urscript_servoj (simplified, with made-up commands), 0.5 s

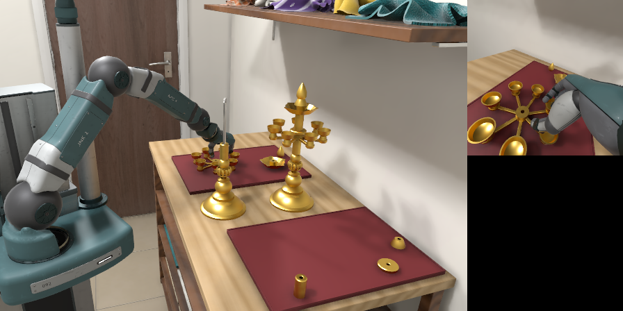R joints -99 36 90 9 40, -86 677 75, -42 17 -89, 36 93 1, 27, tips 15 18 124, 15 76 125, 6 44 74. Torso joints 472. Base. Camera 901 -187 619, -67 63 -39, 68 73 3
servoj([-1.7360, 0.6220, 1.5748, 0.1556, 0.6926])
rq_move(184)
set_thumb([0.015, 0.018, 0.124])
set_index([0.015, 0.076, 0.125])
set_middle([0.006, 0.044, 0.074])
set_torso([0.472])
set_base([0.000, 0.000, 0.0000])

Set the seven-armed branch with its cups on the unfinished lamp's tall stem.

servoj([-1.7760, 0.7120, 1.5046, 0.1368, 0.6891])
rq_move(185)
set_index([0.015, 0.075, 0.125])
set_middle([0.006, 0.043, 0.074])
